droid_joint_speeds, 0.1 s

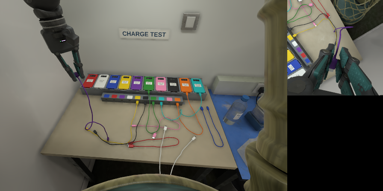R joints 146 5 54 101 -28 -71 34, 574 140 1206, -11 -6 -99, -45 89 0, 14. Torso joints 644. Base. Camera 130 -16 1495, 70 -14 -70, -19 -98 0

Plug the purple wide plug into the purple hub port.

[0.22, -0.13, -0.13, -0.20, 0.39, -0.03, 0.92, 1.00, -0.004, 0.000, 0.000, 0.00]
